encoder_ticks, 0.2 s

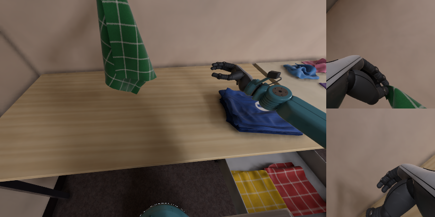R joints 31 62 -29 101 142 -10 12, 588 -266 1051, 34 94 0, 94 -34 0, 50, tips 15 14 124, 21 79 126, 4 79 126. L joints 115 27 -65 100 25 -82 62, 618 101 1381, 82 -1 -57, -57 0 -82, 0, tips 16 -42 122, 24 -53 125, 5 -52 124. Torso joints 276. Base. Head -6 49. Camera 158 -8 1329, 66 -7 -75, -10 -99 0
2402,2750,1722,3201,3659,1937,2189,50,15,14,124,21,79,126,4,79,126,3358,2351,1311,3184,2328,1114,2753,0,16,-42,122,24,-53,125,5,-52,124,276,0,0,2048,1983,2602

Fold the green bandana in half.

2402,2750,1722,3202,3659,1937,2189,50,15,14,124,21,79,126,4,78,126,3358,2351,1311,3185,2328,1114,2753,0,18,-63,112,20,-39,118,5,-47,121,276,0,0,2048,1982,2602
